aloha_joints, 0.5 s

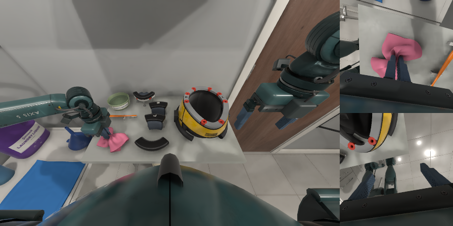R joints 111 70 -88 134 -69 101 -114, 302 -252 225, 0 0 -100, 0 -100 0, 110. L joints 83 66 -96 119 -99 80 -37, 382 281 42, 0 0 -100, 100 0 0, 6. Torso joints 431. Base. Head 0 47. Camera 109 0 478, 68 0 -73, 0 -100 0
[1.442, 1.160, -1.683, 2.075, -1.729, 1.397, -0.641, 0.06, 1.942, 1.217, -1.536, 2.340, -1.209, 1.755, -1.986, 1.00, 0.431, 0.000, 0.000, 0.000, 0.000, 0.820]

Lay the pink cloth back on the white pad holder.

[1.395, 1.162, -1.702, 2.038, -1.768, 1.344, -0.668, 0.05, 1.941, 1.212, -1.537, 2.337, -1.209, 1.755, -1.985, 1.00, 0.431, 0.000, 0.000, 0.000, 0.000, 0.819]
